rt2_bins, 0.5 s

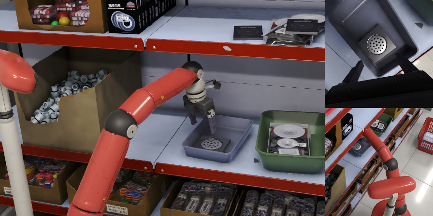R 615 197 108, 20 5 -98, 26 -97 0, 92. Camera -219 -1343 981, 37 83 -41, 90 -43 -6

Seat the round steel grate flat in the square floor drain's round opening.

0 125 127 128 128 128 128 42
